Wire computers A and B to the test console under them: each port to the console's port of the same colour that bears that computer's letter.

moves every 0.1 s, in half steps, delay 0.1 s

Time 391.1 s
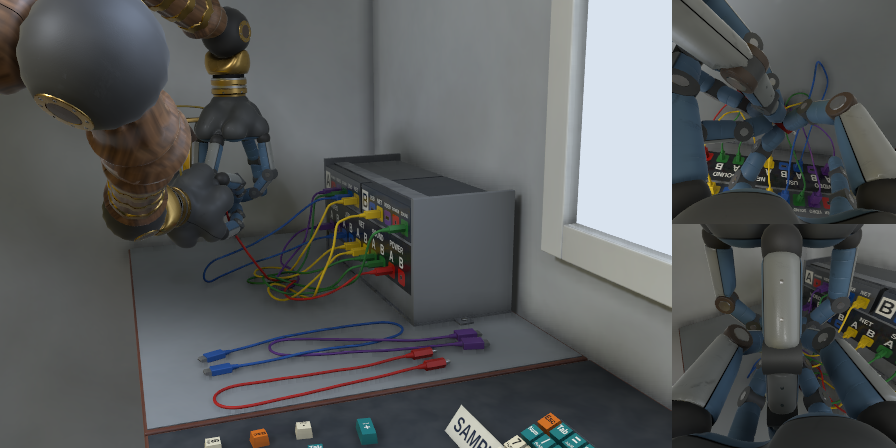C514 R458564542527517595565570469007t500485679i513500679m500512681r488499681e461505383 L459564549500600500404500527007t500513662i616500677m500487663r384500677e408460462

R500498497m500491500 L500498497t500503500m500497500
Rt500504498i496500498m500494496r507501497 L499496499t500507500i505500497m500494500r494500497
Rt500508496i490500495m500488491r513501494 L501486504i516500491r483500491
Rt500511494i485501491m500483486r518501490 L503476511i517500490m500496500r483500490
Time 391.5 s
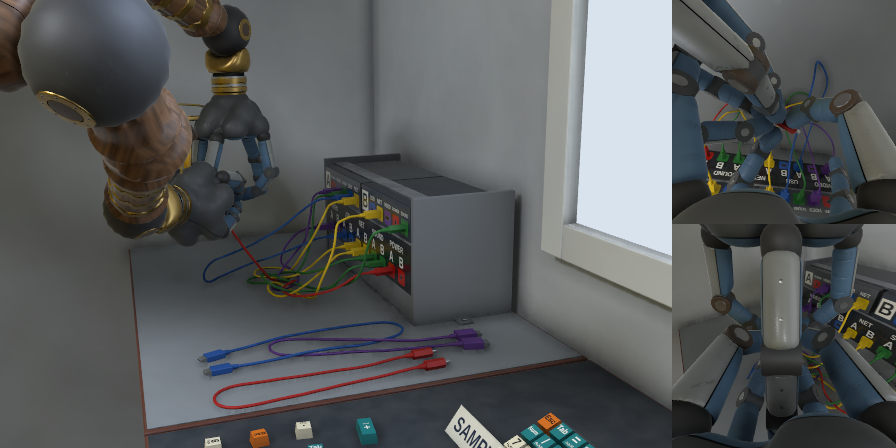C514 R458563542527517595565570469002t500486679i512499678m501508682r489499679e461504383 L459563550500600500404500527016t500518662i619500675m500482662r381500676e408460462

Ri486500491r516500490 L504464518i516500490r484500489e522478537
Rt500506497i490500495m499487492r511500494 L505454523i513500491r485500489
Rt500506497 L508440526i510500493
L508430531i508500494r492500494
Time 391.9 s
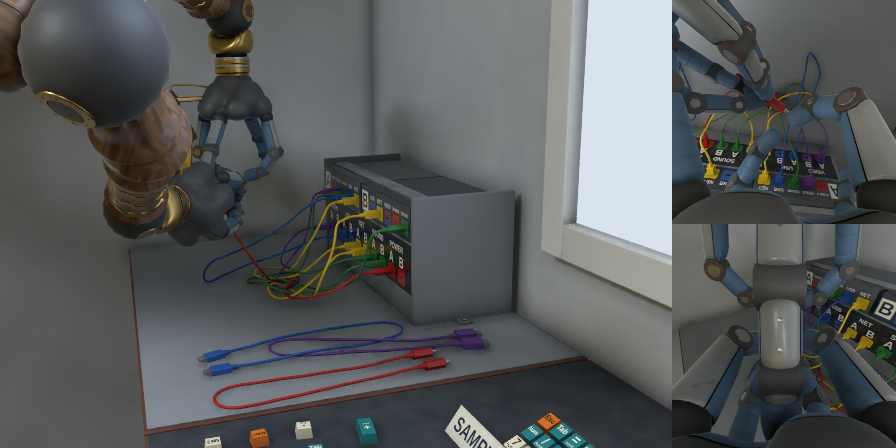C514 R458563542527517595565570469001t500487678i511501678m500508680r491500679e461504383 L461555554500600500404500527021t500520662i639500663m500480663r359500662e409455465

L509428533i505500496e524464551
L509434533i503500497e524464554
L508450526
L504468516i501500499
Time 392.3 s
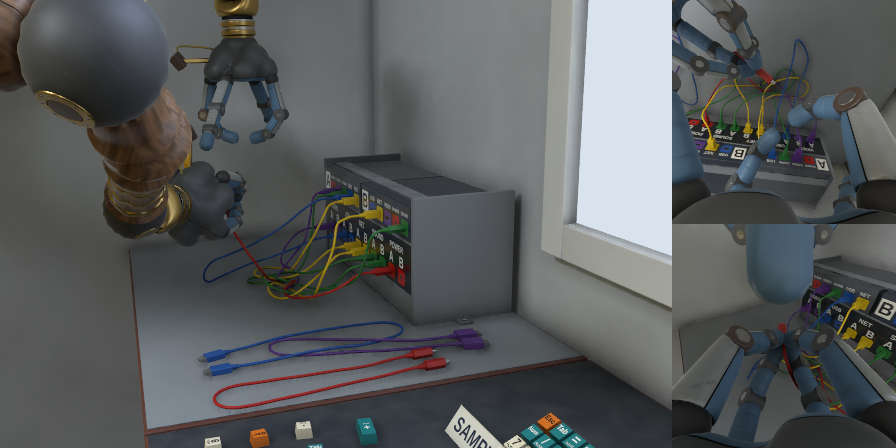C514 R458563542527517595565570469002t500487678i511501678m500508680r491500679e461504383 L463540562500600500404500527021t500520662i645500658m500480663r354500658e411448470

L501482507
hold
hold
hold
L499502496
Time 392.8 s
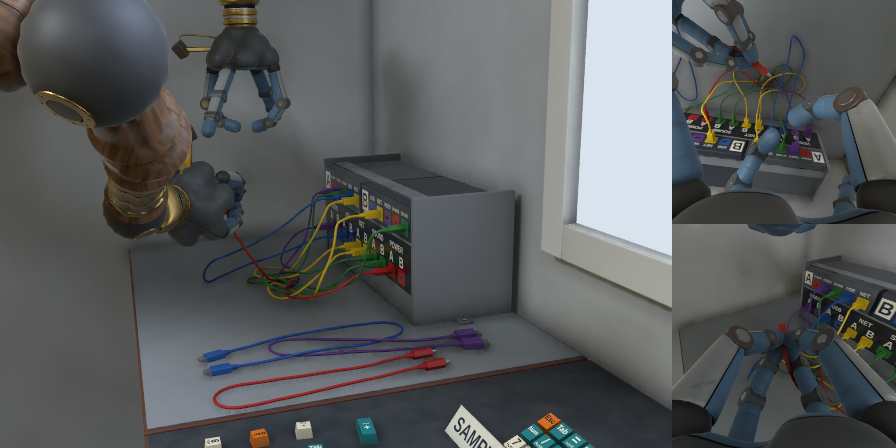C514 R458563542527517595565570469002t500487678i511501678m500508680r491500679e461504383 L464536564500600500404500527021t500520662i646500657m500480663r355500658e411446472

hold
R497500497 L497502494
hold
L499500496
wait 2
R497502514503508500500 L499486501
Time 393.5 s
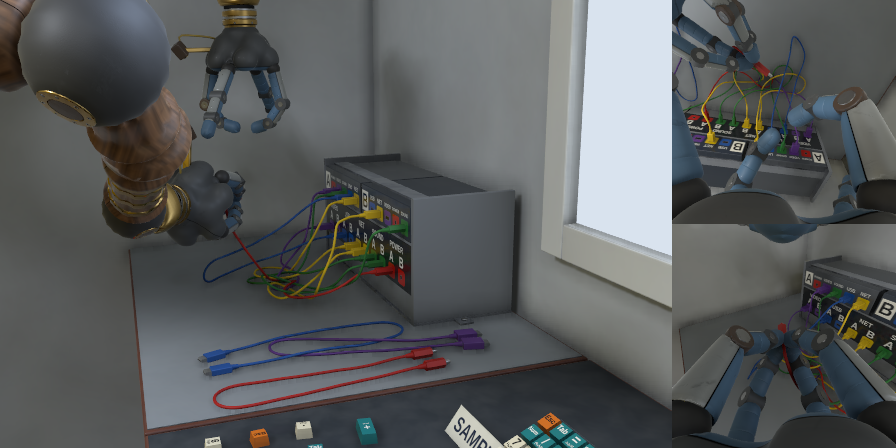C514 R457563542527517595565570469002t500487678i511501678m500508680r491500679e461504383 L463537564500600500404500527021t500520662i646500657m500480663r355500658e411446472

R495502532503520500500 L498468507500498500500
R489504558503536497500 L495450518500488500500e515476539
R486508575502550496500t500508496i488499493m500484491r514500492 L494440525500476500500t500502500m500499500e516474543
R483512580502554496500t500509495i487499492m500483489r515500491 L494454525500466500500e517484541
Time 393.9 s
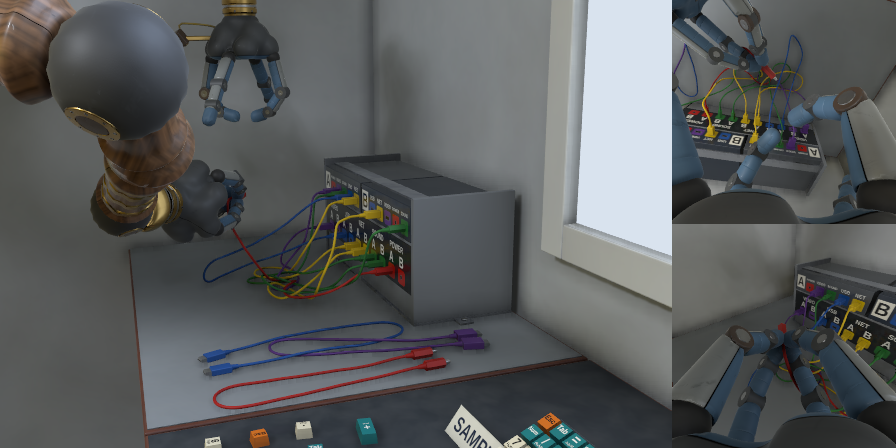C514 R458563549540515590560570461002t500487678i511501678m500508680r491500679e463509395 L463530566500600500403500524021t500520662i646500657m500480663r355500658e411443473

R483510577503552497500i486499492m500482489r516500491 L494472520500458500500
R484508573503550497500t500510495 L495484515500456500500
R484506568503548497500e427588664 L495490513500460500500
R484506565504546496500e408592649 L497498511500462500500
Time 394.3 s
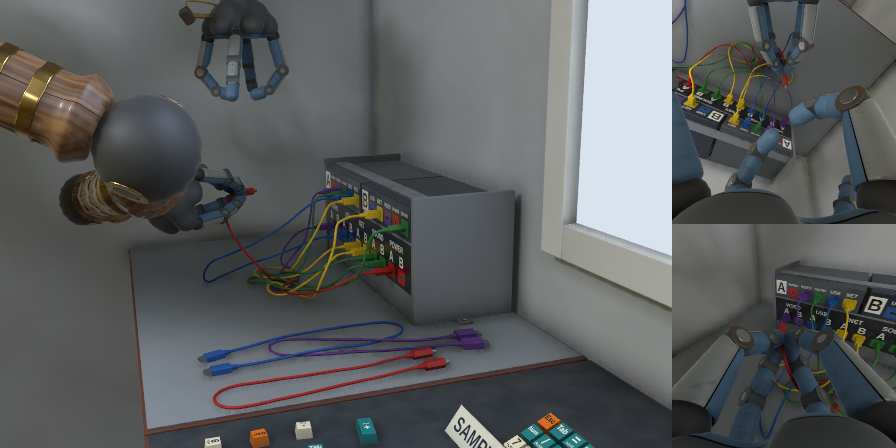C514 R456565566571513569543570443001t500488678i511501678m500508680r491500679e456529428 L462522571500600500400500494024t500522662i646500657m500479663r355500658e412442476

R486508563504544496500e394588638 L497500511500462500500
R497510561503540497500e391572626 L497500511500460500500
R511510558503536497500e397550618 L495500513500458500500
R523512556503530497500e413520614 L495502513500456500500
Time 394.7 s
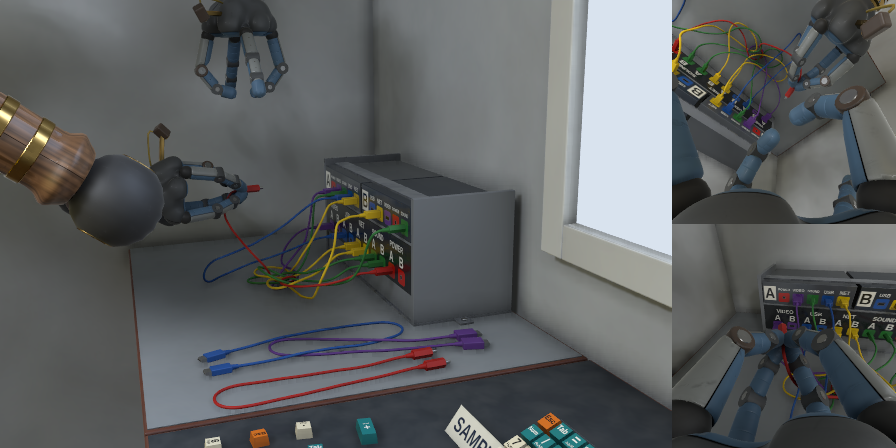C514 R456566580590510543525570433001t500488679i511501678m500509680r491501679e437547453 L462522575500600500406500465024t500522662i646500657m500479663r355500658e414444478

R544512546501520499500 L497500514500448500500
R567510535501510499500 L497500517500442500500e527516543
R577508526 L497500517501448501500e526512544
R573508521 L497500511501460501500
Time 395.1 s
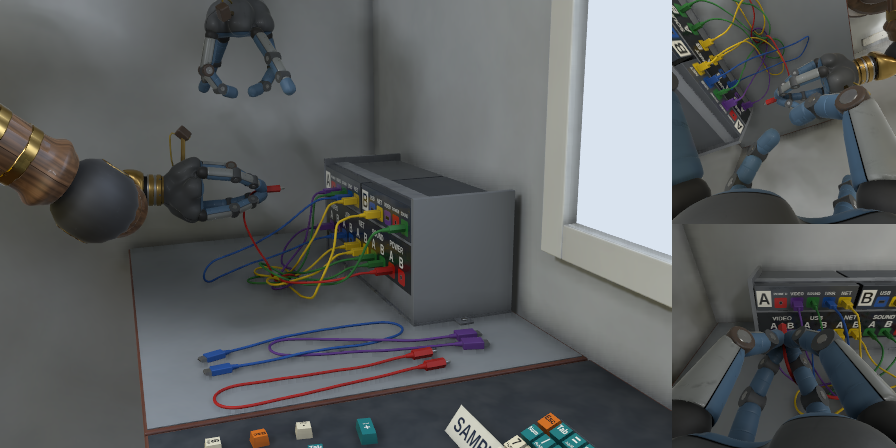C514 R466568591596508528514571431001t500488679i511501678m500509680r491501679e427548469 L461522579500600499427500431024t500522662i646500657m500479663r355500658e417447480

R559504515 L497500503500478500500
R541502511
R521502505
Rt500507496i489499494m500486492r512499493 L497500497
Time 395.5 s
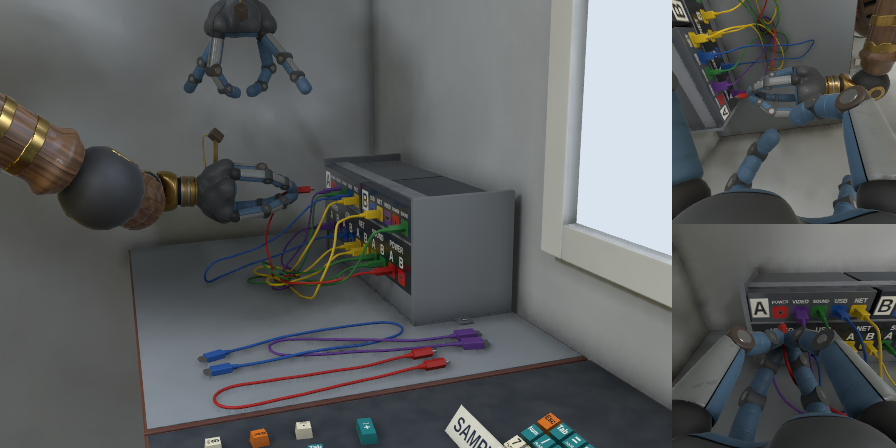C514 R479570595596508528514571431001t500488679i511501678m500509680r491501679e428544471 L461522581500600500442500419024t500522662i646500657m500479663r355500658e418449481

hold
hold
R513498502497500503500
R527498508497500506500
